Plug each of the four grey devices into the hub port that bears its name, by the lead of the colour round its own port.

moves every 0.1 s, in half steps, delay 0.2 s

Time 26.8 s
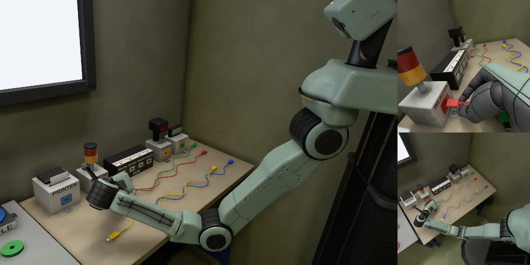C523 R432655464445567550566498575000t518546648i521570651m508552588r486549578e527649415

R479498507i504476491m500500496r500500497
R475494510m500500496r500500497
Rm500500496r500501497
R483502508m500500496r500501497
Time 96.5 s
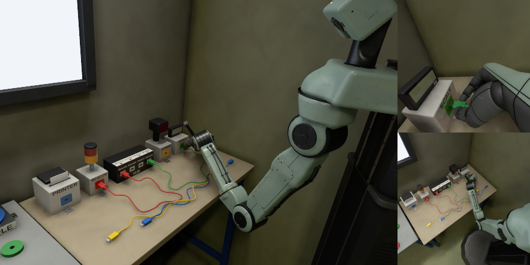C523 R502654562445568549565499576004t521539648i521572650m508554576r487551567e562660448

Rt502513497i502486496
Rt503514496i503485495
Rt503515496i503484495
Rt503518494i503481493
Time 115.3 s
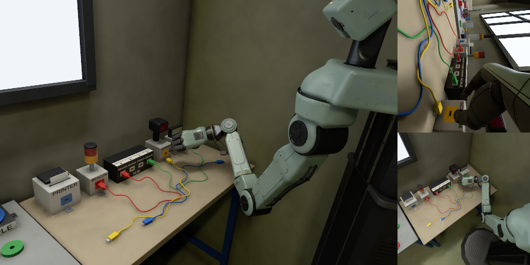C523 R489646534435562544430475433014t520533649i521580650m508553589r487548580e570656461

R516500484479524521500
R514500486481524521500
R514498486481524521500
R516498484480526519500
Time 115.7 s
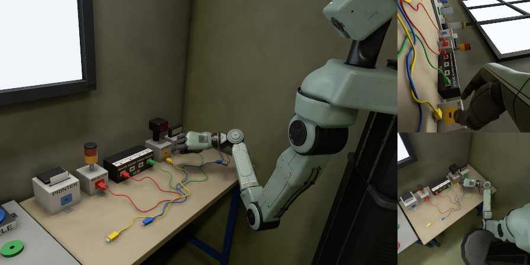C523 R492645530434559546425454453014t520533649i521580650m508552590r487548580e575662449

R516500484480526519500
R510500486481524521500
R507500489481524521500
R503502493480524519500
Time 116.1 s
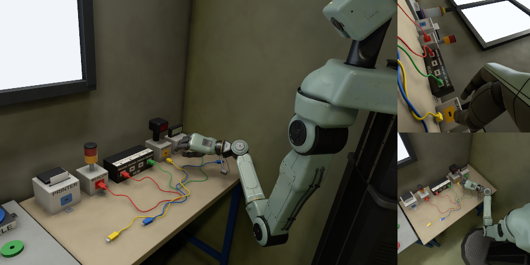C523 R496645527435557550426437476014t520533649i521580650m508552590r487548580e579665435

R501504494480524519500
R497504496481526521500
R496504499481526521500
R494504499482524519500
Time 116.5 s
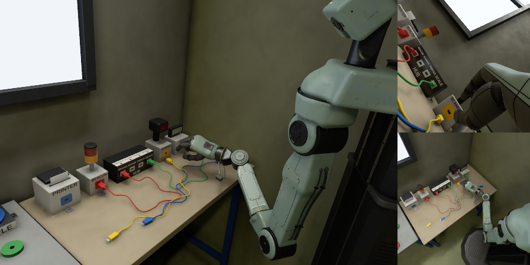C523 R497645526436555553435424500014t520533649i521580650m508552590r487548580e582667424

R494504501480524519500
R494504501482524519500
R494504501484522516500
R496504499486518514500
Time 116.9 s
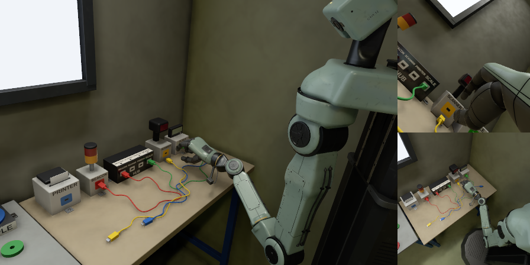C523 R496646526438554557449417524014t520533649i521580650m508552590r487548580e585667416

R496502499488516512500
R496502501489514510500
R496502501491512509500
R498502500491512509500
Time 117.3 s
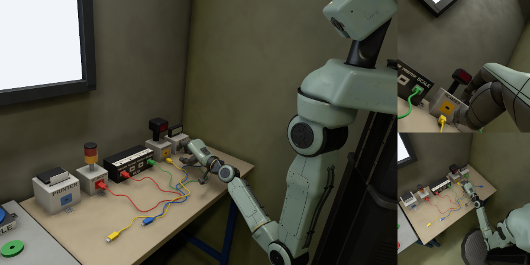C523 R495647526441554560464416540014t520533649i521580650m508552590r487548580e587667414

R498502500489512510500
R496502499489512510500
R498502500491512509500
R498502500491512509500
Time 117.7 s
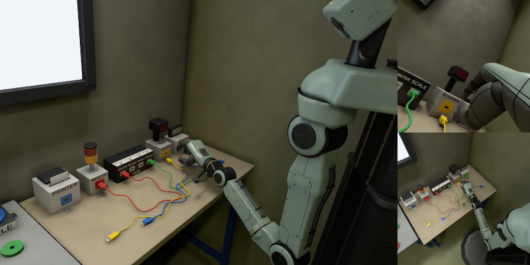C523 R494647526442554561474417549014t520533649i521580650m508552590r487548580e588667413

R496502501489512510500
R496502501488514512500
R496502501488516512500
R496502501486518514500
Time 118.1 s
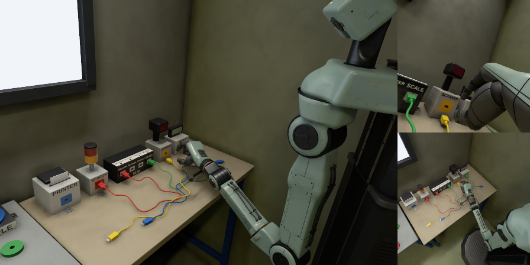C523 R494648526444555562485419557014t520533649i521580650m508552590r487548580e589667414

R494504503482522517500
R494504503480524519500
R494502501479526521500
R494502501479526519500
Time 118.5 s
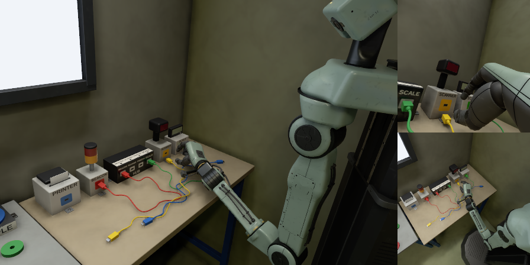C523 R493648526447556564502426567014t520533649i521580650m508552590r487548580e587667416

R494502501480524519500
R494506501480524519500
R496508499479526519500
R497508496479524519500
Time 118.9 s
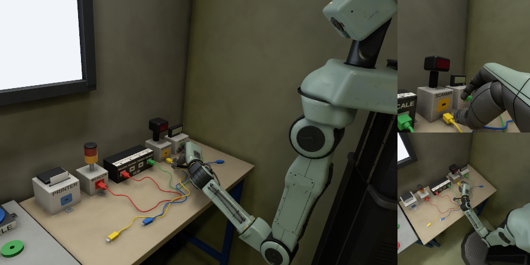C523 R492649526450557565527439575014t520533649i521580650m508552590r487548580e582667420

R499510496478524517500
R500512498478524517500
R499512496479524519500
R501512496479524519500
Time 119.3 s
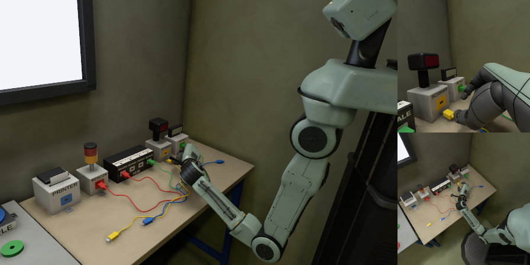C523 R491651526453560565550458576014t520533649i521580650m508552590r487548580e574666425

R501510496480524517500
R501512496480524517500
R501514496479524519500
R502510498480522517500
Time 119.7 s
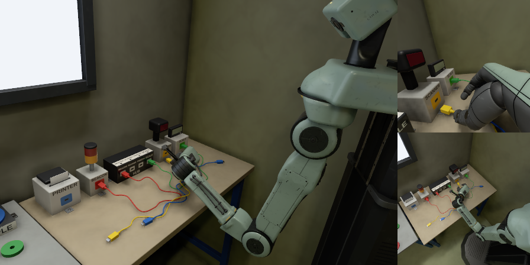C523 R492654525456563563568478570014t520533649i521580650m508552590r487548580e566665428

R500506498486518512500
R500504498491510507500
hold
hold
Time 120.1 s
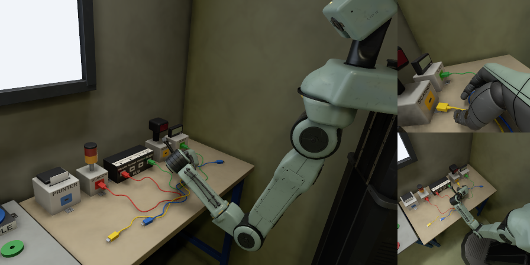C523 R492657524458566562581497559014t520533649i521580650m508552590r487548580e560663432

R490504518
R480508533
R473510540500498500500
R472510542
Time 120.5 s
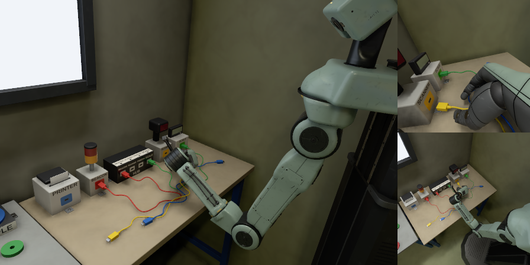C523 R491657525458567561582499558014t520533649i521580650m508552590r487548580e558662433

R477512534500498500500
R485514520t500501500i500497500
R491510509t500505500i501494500
R498504502
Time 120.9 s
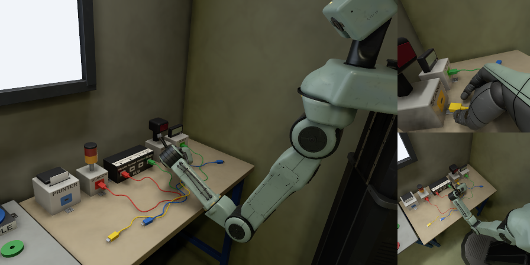C523 R486660534457567561581499559014t520533649i521580650m508552590r487548580e553660438

Rt500504500i501494500
R502502500t500504500i500494500
Rt500504500i500494500
R500500500t500503499i500496498
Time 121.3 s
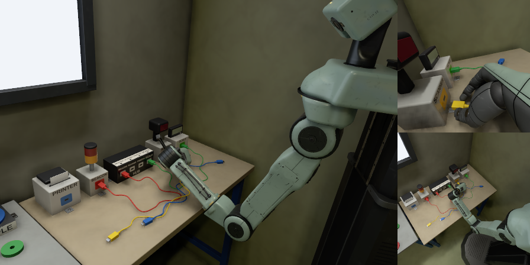C523 R484661535457567560581499559006t520537649i522574650m508552590r487548580e553660438

R500496498t501509497i502490496m500500497r500501497
R502494498t501516495i503484494m500499496r500500496
R504492499500494500500t502518494i503484494
R508490501500486500500i502483494m500500496r500500497
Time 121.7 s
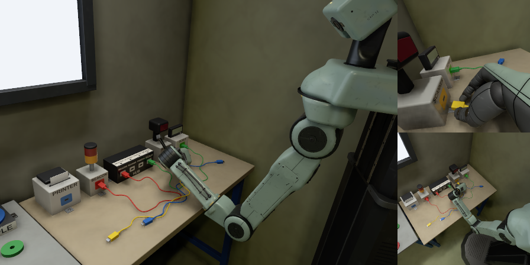C523 R485661535457567560581499559004t520538649i521571650m508553589r487548579e553660438

R508488503500484500500m500500496r500500497
R508488503500484500500m500500496r500500497
R508488503500482500500m500500496r500501497
R508488503500484500500m500500496r500501497
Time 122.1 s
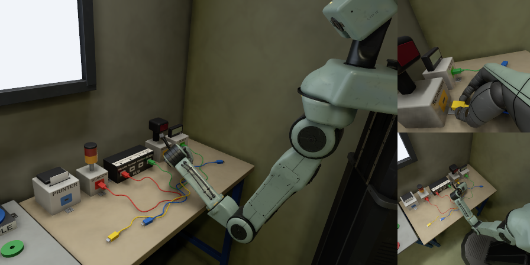C523 R486659535452567557576499565003t520539648i521570650m508552584r487549574e556661437

R505484503500488502500
R501478504500490502500m500500497r500501497
R499486504
Rm500501498r500501498
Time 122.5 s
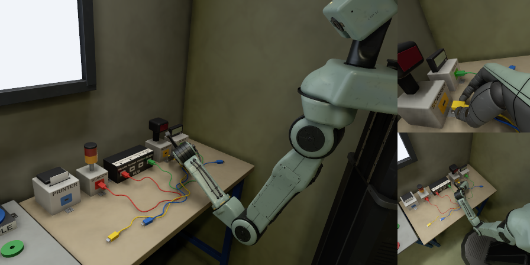C523 R487656536446567551568499574003t520539648i521570650m508552579r487549571e560662437

R500500500r500502498
hold
R500500500500500498500
R497500505493500495500
R491498507489500493500
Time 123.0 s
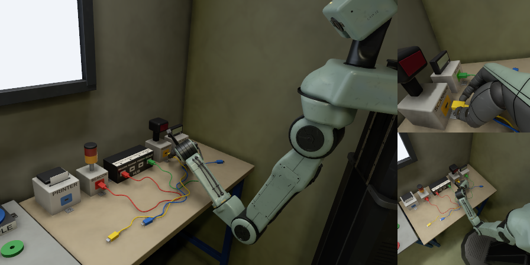C523 R487654536444567549566499575003t520539648i521570650m508553577r487552567e560662437

R491496507
R493498505498500498500
R494500503
R494500503
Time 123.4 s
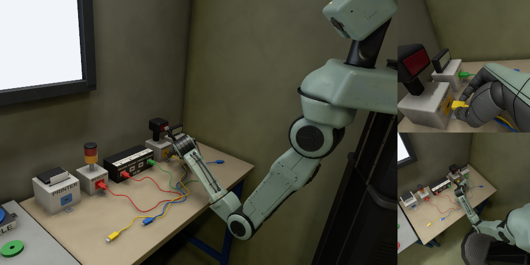C523 R485654537447571546566501575003t520539648i521570650m508553577r487552567e556660440

R494500503
hold
R496502503
hold
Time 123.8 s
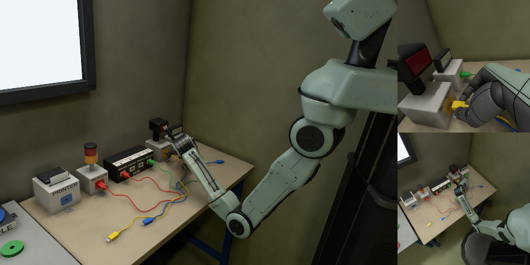C523 R484654538447571546566501575003t519539648i521570650m508553577r487552567e555660441

hold
hold
R496500501498502500500t503520494i504480493m500501499
R494500503498504502500t503524491i504476490
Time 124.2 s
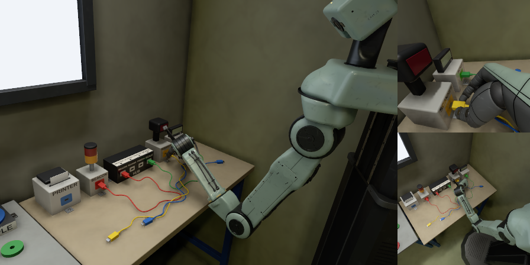C523 R484654538447571546566501575003t519539648i521570650m508553577r487552567e555660441

R492502503t504525491i505475490
R490504503
R488504504
R483502507i495474488
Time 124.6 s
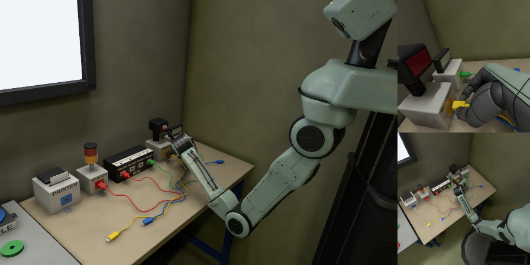C523 R484654538448571546568502574002t519541647i527571651m508554576r487552567e554660442

R483504507t505515495i493481491
R484504502
R484508502t509511496i497477489
R480510505
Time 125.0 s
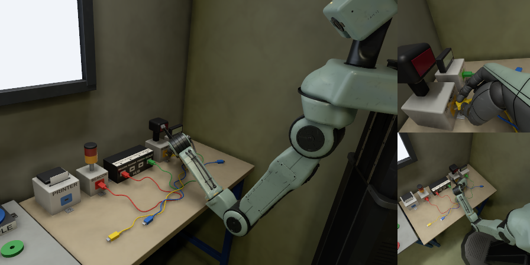C523 R482654539447571547568502574000t512553643i528567650m508554576r487552567e553659442

R479508507
R477506507
Ri494480490
hold
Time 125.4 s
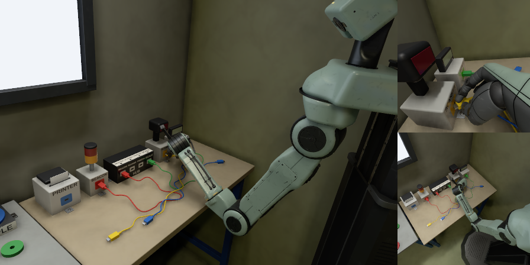C523 R482655539448572547569502573000t512555643i532564649m508554576r487552567e552659443

Ri493483491
Rt508504500i489491496r500500501
R470500502t510499502i491494497m500500501r500499501
Rt514498504i497491497m500499503r500499502
